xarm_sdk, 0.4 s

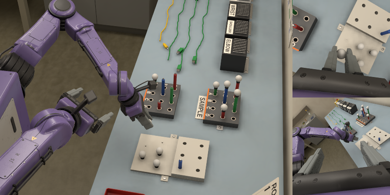R 370 68 411, 20 88 -44, 85 -38 -37, 94. L 474 331 98, 44 11 -89, 25 -97 0, 23. Camera 656 -788 1264, -12 72 -68, 99 16 0
right.set_servo_cartesian([369.9, 67.6, 411.4, -140.0, -55.2, 31.4])
right.set_gripper_position(850)
left.set_servo_cartesian([473.5, 331.1, 98.4, 179.9, -27.1, 14.4])
left.set_gripper_position(210)

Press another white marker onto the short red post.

right.set_servo_cartesian([370.0, 68.3, 411.3, -140.2, -55.1, 31.5])
left.set_servo_cartesian([487.1, 438.2, 113.4, 180.2, -27.1, 22.7])
left.set_gripper_position(2)
